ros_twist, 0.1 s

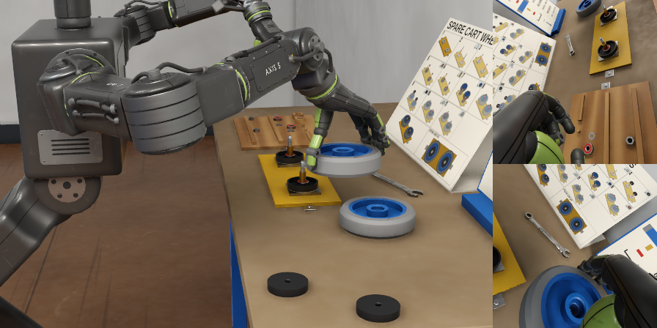R 470 -213 110, 5 2 -100, 84 53 6, 96, tips 15 -23 118, 22 111 121, 4 111 124, -12 106 122, -28 102 103. L 418 378 118, 0 0 -100, -51 86 0, 11, tips 17 -29 106, 17 -65 108, 7 -44 74, -10 -40 66, -21 -39 60. Base. Camera 200 -1458 508, 8 95 -31, 100 -9 -2

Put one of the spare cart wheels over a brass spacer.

right_twist: {linear: {x: -0.069, y: 0.230, z: 0.003}, angular: {x: 0.03, y: 0.00, z: 0.04}}
right_gripper: {position: 0.096}
right_thumb: {thumb_x: 0.000, thumb_y: 0.000, thumb_z: 0.000}
right_index: {index_x: 0.000, index_y: 0.000, index_z: 0.000}
right_middle: {middle_x: 0.000, middle_y: 0.000, middle_z: 0.000}
right_ring: {ring_x: 0.000, ring_y: 0.000, ring_z: 0.000}
right_little: {little_x: 0.000, little_y: 0.000, little_z: 0.000}
left_twist: {linear: {x: 0.000, y: 0.000, z: 0.000}, angular: {x: 0.00, y: 0.00, z: 0.00}}
left_gripper: {position: 0.011}
left_thumb: {thumb_x: 0.000, thumb_y: 0.000, thumb_z: 0.000}
left_index: {index_x: 0.000, index_y: 0.000, index_z: 0.000}
left_middle: {middle_x: 0.000, middle_y: 0.000, middle_z: 0.000}
left_ring: {ring_x: 0.000, ring_y: 0.000, ring_z: 0.000}
left_little: {little_x: 0.000, little_y: 0.000, little_z: 0.000}
cmd_vel: {linear: {x: 0.000, y: 0.000}, angular: {z: 0.00}}
